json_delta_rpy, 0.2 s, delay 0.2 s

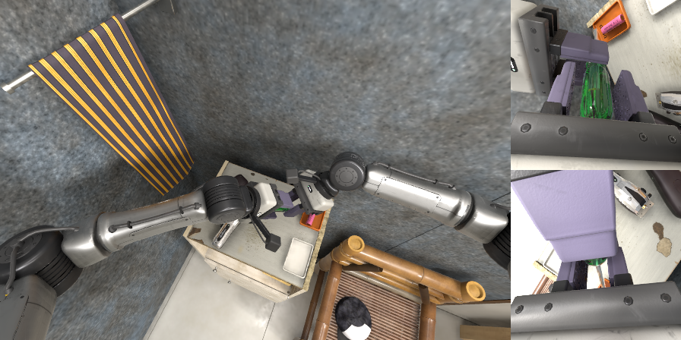R 441 -137 172, -9 70 -71, 99 13 0, 24. L 438 -106 201, 9 -70 -70, -10 70 -71, 46. Base. Head -10 60. Camera 226 -12 767, 49 -9 -87, -17 -98 0

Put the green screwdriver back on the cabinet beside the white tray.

{"right": {"grip": 0.00}, "left": {"position": {"x": -1.1, "y": 10.2, "z": 10.0}}}
